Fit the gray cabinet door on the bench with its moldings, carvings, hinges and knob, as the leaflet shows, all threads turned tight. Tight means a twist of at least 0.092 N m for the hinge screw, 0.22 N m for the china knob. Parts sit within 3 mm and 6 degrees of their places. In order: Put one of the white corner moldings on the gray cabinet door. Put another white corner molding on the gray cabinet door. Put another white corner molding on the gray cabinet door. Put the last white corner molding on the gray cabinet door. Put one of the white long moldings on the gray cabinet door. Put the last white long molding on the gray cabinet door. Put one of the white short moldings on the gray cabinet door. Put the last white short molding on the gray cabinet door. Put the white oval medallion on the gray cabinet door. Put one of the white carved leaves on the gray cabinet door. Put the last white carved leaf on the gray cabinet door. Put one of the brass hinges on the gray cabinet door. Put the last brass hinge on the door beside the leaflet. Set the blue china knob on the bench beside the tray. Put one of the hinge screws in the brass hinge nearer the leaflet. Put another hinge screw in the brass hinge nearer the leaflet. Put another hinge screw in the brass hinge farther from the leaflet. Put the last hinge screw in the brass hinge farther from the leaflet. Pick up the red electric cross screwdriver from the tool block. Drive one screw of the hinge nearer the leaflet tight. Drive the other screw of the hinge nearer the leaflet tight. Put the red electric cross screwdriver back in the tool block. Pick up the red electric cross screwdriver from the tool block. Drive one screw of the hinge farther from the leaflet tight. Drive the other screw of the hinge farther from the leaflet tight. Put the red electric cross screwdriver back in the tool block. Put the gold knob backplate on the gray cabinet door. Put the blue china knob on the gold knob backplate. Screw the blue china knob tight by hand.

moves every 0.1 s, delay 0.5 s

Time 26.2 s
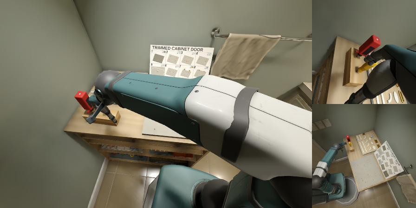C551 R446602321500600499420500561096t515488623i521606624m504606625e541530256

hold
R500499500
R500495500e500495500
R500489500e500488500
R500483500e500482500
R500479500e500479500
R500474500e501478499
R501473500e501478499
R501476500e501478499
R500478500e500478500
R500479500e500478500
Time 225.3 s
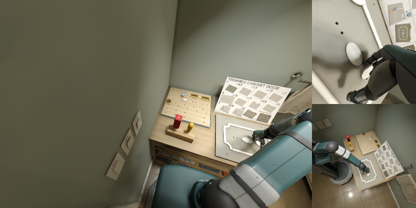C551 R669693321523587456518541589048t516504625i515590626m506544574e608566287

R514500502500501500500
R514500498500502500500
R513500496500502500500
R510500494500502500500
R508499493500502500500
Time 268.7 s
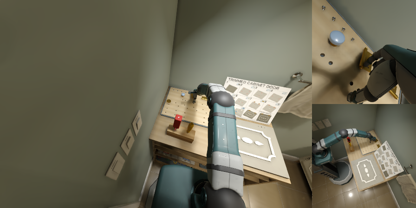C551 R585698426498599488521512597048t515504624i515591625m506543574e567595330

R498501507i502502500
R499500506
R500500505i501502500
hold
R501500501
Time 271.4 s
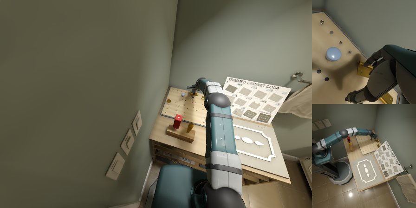C551 R582692432498599488519512597048t515504624i515590626m506543574e566598331

R509506511505488489500t500513492i501487493m500500498
R510506511505489489500t500500495i500501496m500501500
R509506510504492492500t500502500i500498499m500500499
R507505508502496495500t500493499i499508499m500500501
R504503505i500504499
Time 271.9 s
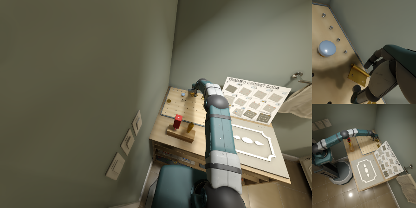C551 R587693438515599498500502600030t516516615i516578615m506543574e567602332

Rt500496498m500500501
hold
hold
R500510501501498498500
R499519501501497497500
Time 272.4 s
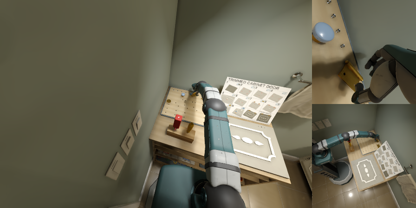C551 R592696444530595508483497599025t516519609i516575609m506544573e567610333

R499520501500497498500
R500514501
R500509500
R500505500
R500502500
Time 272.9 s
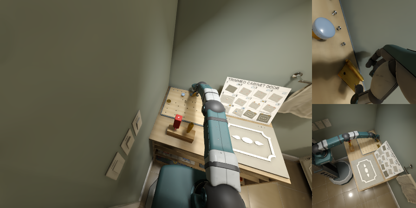C551 R592700444532594510481497598030t516516607i516578608m506544574e567615333

hold
R500500499500500500500
hold
hold
hold
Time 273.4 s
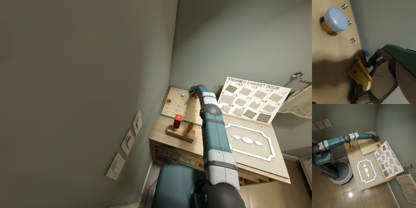C551 R592704445533594510480497598030t516516607i516578608m506544574e567620333

hold
Rt501499500
R501500501
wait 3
Rt500505499i500495500
hold
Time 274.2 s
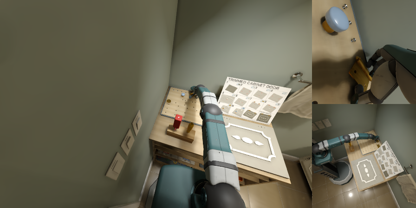C551 R592704445533594510480497598030t516516607i516578608m506544574e567619333

Ri500495500
Rt501504500i501495500
R500500500t500499500i500498500
Rt500501500i500498499
Rt500504499i501495498m500500497
Rt500507498i501494497
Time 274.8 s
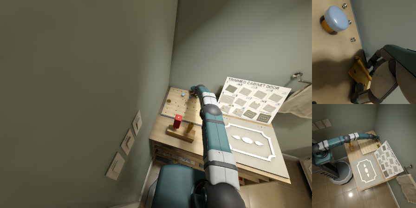C551 R592705445533594510480497598025t516519606i516574608m506544574e567620332

Ri501494498m500500497
Rt501507498i501493498m500500497
Rm500500497
Rt501507498m500500497
Rm500500497
R500498500
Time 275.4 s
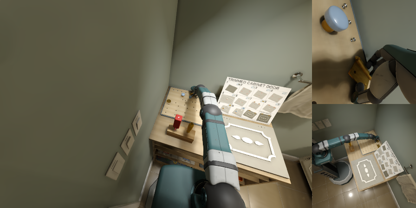C551 R592705445533594510480497598023t516520607i517572607m506544572e567620333

R500495500m500500497
R500491500
R500486500m500500497
R499485495
R497488484
R498490470500502501500m500501499
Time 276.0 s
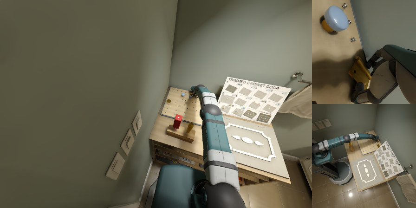C551 R592704445533594510480497598023t516520607i517572608m506544567e567620332

R504491458499503501500
R510492452499505502500
R515493450499506502500
R520495451499507502500
R525496452499507502500
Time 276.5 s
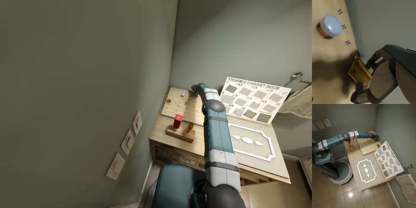C551 R592698440533594510480497598023t517520607i517572608m506544563e567602332

R529497453499508502500
R531497454498509502500
R533498456498509502500
R535498458499510502500
R538499460500511502500
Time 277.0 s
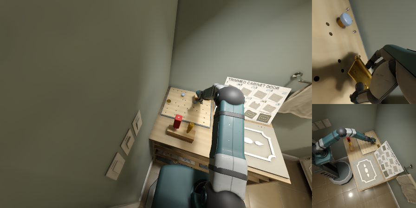C551 R597695418532595507488496599024t517520607i517572608m506545563e571583325

R540499461499511502500
R542501464499511501500
R544502468499511501500
R544503474500511501500
R541504483500510502500
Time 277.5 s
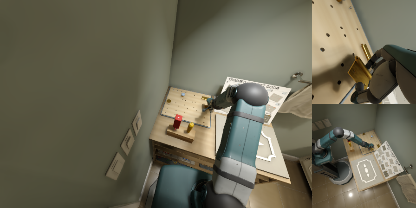C551 R612693395529596501505497600024t517520607i517572608m506545563e579572317

R536505494500507501500
R528506504500504500500
R519506508
R513505510500501500500
R507505508
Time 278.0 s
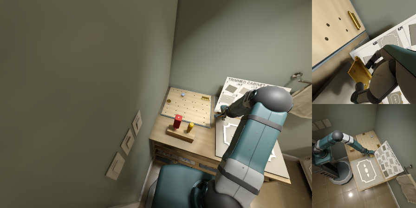C551 R633694377526596495525498597024t517520607i517572608m506545563e589570310

R503507504
R500508501
R500507500
R500505500
R499502500
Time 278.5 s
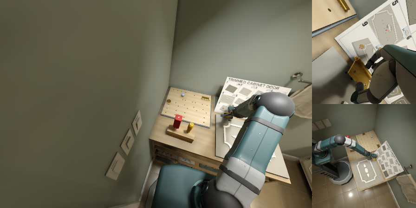C551 R646697379524597493532499595024t517520607i517572608m506545563e595576310

hold
hold
hold
R502500500
R503500500500501501500
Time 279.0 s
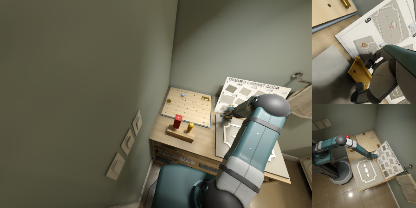C551 R647701380524597493532499595024t517520607i517572608m506545563e596579311

R502502500
R500504500
R500505500
R499506500
R499508500
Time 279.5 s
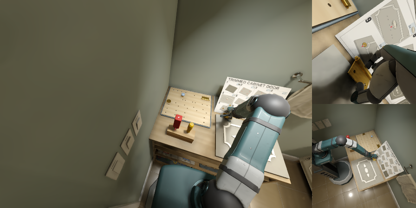C551 R647701380524597493533499595024t517520607i517572608m506545563e596580311

R499508500
R499507499
R499505499
hold
hold
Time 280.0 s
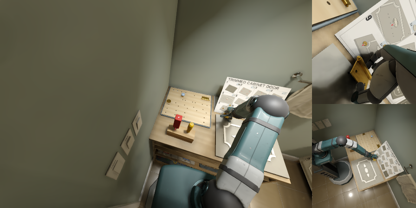C551 R647702380524597493533498594024t516520606i517573608m506545563e597581312

R500500499
R500498499
R501496500
R503496501
R503497501501501500500
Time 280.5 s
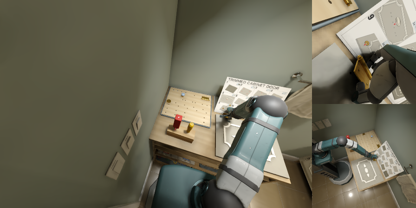C551 R647703380524597493533499594023t516521605i517573608m506545563e597582312

hold
R500500500500500500500
hold
hold
R499500499500499499500
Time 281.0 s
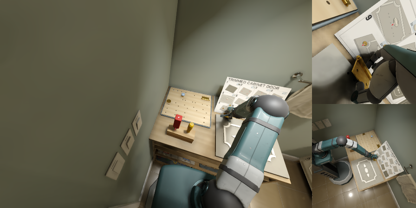C551 R648702380524597493533499594023t517521606i517573608m506545563e597581312

R499500499499498498500
R499502499
R499505500500499499500
R499506500
R499505500
R498506500
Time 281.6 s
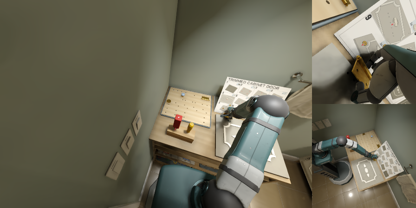C551 R648702380524597493533498595023t517521606i517573608m506545563e597581312

R499506501t500506499i501492498
Rt501506500
hold
Ri501493498
Rt502506499
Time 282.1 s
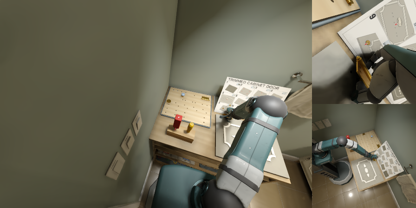C551 R648704380525596493531498595019t517523605i517569607m506545563e597582312

hold
R500501500
R500498500
R501497501
R503495501
Rt500503500i500497500
Rt500500501i500500501
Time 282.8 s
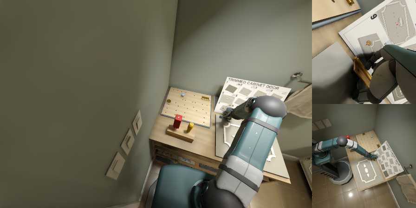C551 R647704380525596494531498595017t516524606i517569607m506545563e597583313

Rt500500501i500500501m500500501
Rt500501500i500498500m500500502
Ri500498500
Rt500502500
Ri500497500
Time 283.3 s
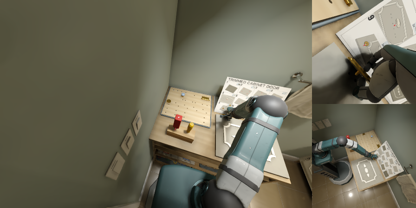C551 R648703380525596494531498595009t518530605i518563606m506545563e597582312

Rt500502500
R499500499
Rt500502499i500496499
Rm500499501
Rt500502499i501495498
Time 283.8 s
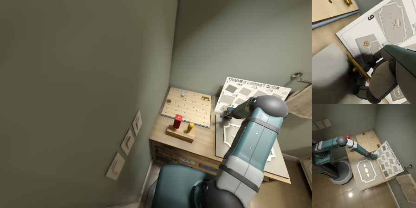C551 R648703380526596494531498595008t518531606i518562607m506545564e597582312

R499500500t500503499i501494497m500500499
R499498500t500503499
R499496500t500504499i501494497m500501498
R499494500i501496498
R500493500t500501500i500499499
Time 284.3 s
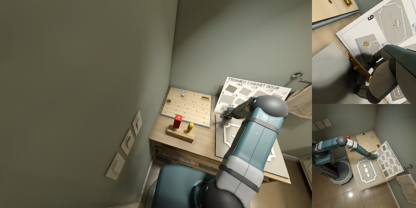C551 R648703380526596494531498595005t518532605i518561608m506544565e597582312

R500491500t500499500i500499500m500500501
R500490500t500501500i500497500
R500489500
R499490499t500502500m500499501
R499490498t500503499
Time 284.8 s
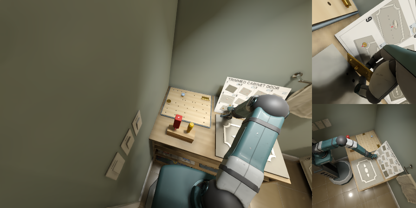C551 R648701380525597494531498595003t518534605i519559606m506545563e596581312

R499491496i500496498
R498493494i501496498
R498495494t501504499i501496498m500501499
Rt501505498i501495497
Rt501506497
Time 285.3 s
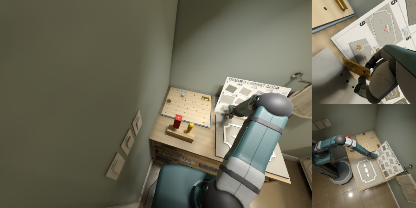C551 R647696380526596494531498595003t518533606i518558608m506544564e595577310

Rt500506497i501494497m500500499
hold
R500498500t500507498i501493497
R500494500
R497490501
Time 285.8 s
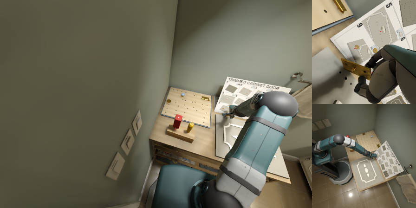C551 R647693378526596493531498595002t518534606i519557607m506545564e594573309

R492487504501499500500
R483487510501497499500
R473490516501494499500
R466493520502493498500
R462495522502492498500
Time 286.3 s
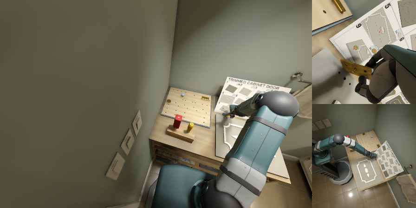C551 R647692378526596493531498595001t517535606i518557608m506545563e594573308

R461497523502492499500
R461498523502492499500
R460500524503492499500
R460501524503492499500
R460503523502492499500
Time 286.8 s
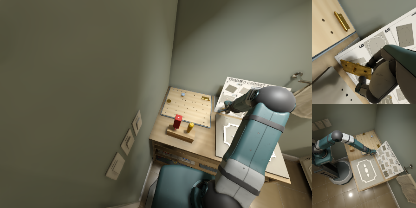C551 R633686386528596499521495598001t517535606i518557608m506545563e587568310

R462504522502493500500
R467506519502494500500
R473507515502495500500
R481508510501496500500
R489510505
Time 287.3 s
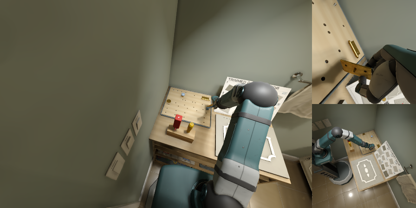C551 R615686398530595507508491599001t517535606i518557608m506545563e579569314

R495511502501499500500
R498510501
R499507500t502506497i501493495
R500505500
R500503500
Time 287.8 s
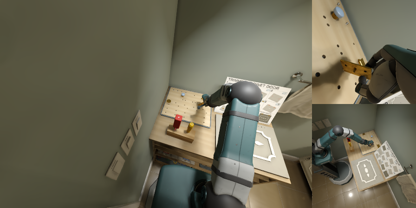C551 R602690405530595511499489599001t517535606i518557608m506545563e573572319

R500502500
R500501500
hold
R500500500
hold
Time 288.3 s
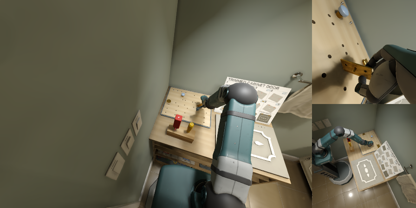C551 R601694406530595512498488599001t518535606i519557607m506545563e573576321

hold
R504502500t501505498i501494496
R506504500500500499500i501494497
R509506501t501505499
R509506501500500499500t501504499
R508508501500500499500i501495497
R508509501500500499500
R507510501500500499500
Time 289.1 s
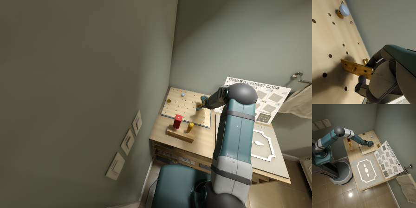C551 R601695406530595512499488599001t518535606i519557607m506545563e574576322

R506510501500500499500
R505509501
R504508501
R502507501
R501506501
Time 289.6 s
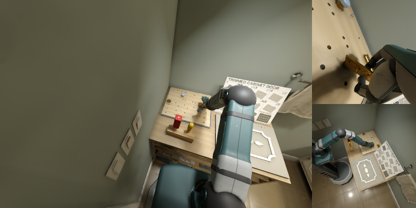C551 R606699407532594512499488599002t518534607i519556607m506545563e576581323

hold
Rt500506497i500496499
hold
hold
Rt500505497
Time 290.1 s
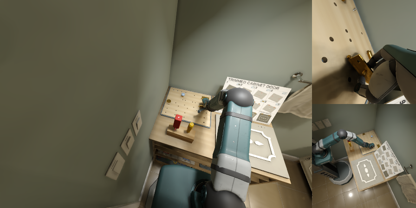C551 R608703407533594512499488599002t519534607i519556606m506545563e577585324

hold
R501500500
hold
hold
R501500499
